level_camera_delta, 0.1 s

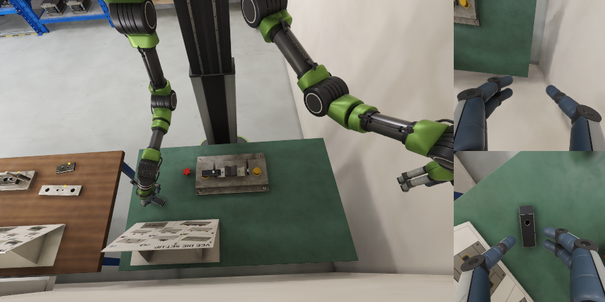R -439 1060 327, -11 99 6, 41 -1 91, 43, tips 0 -31 146, 12 29 146, -12 29 146. L 511 636 218, 0 100 0, 100 0 6, 53, tips 0 36 146, 12 -34 147, -12 -34 147. Base. Camera 1997, -5 88 47, 100 6 0

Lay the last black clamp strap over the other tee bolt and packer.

R494514499500501500499t500500500i500500500m500500500 L500500500500500500501t500500500i500500500m500500500 B500500500
